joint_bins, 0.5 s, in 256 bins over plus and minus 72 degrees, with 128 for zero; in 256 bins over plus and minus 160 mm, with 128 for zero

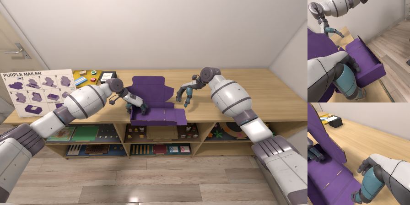R joints 47 33 -32 83 64 -83 14, 696 -193 81, -46 28 -85, 87 35 -36, 70, tips 22 13 153, 30 103 154, 6 103 154. L joints 55 38 -58 87 85 -67 -57, 648 122 24, 1 4 -100, -1 100 4, 64, tips 21 -15 154, 30 -97 154, 6 -100 154. Torso joints 554. Base. Head 0 48. Camera 123 0 712, 67 0 -74, 0 -100 0

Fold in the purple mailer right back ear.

124 126 128 132 125 133 132 149 128 128 128 128 128 128 128 128 128 128 128 128 128 128 128 128 151 128 128 128 128 125 128 127 127 128 128 128 128 128 128 128
